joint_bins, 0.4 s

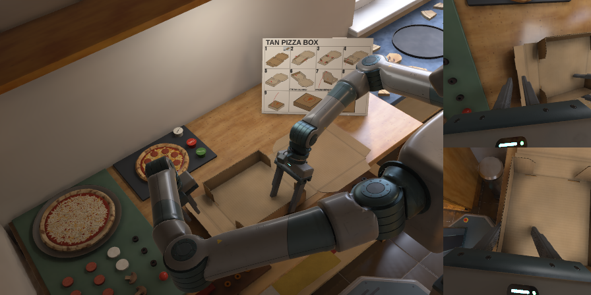R joints 75 8 -100 104 -108 60 10, 457 164 21, -5 38 -92, 100 -3 -6, 80. L joints 73 67 -82 92 -83 78 21, 575 448 83, -1 -25 -97, -3 -97 25, 26. Torso joints 715. Base. Camera -257 834 1279, 59 -38 -71, -61 -79 -9

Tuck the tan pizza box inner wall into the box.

128 128 128 128 128 128 128 159 126 129 129 122 129 129 120 52 128 128 128 128
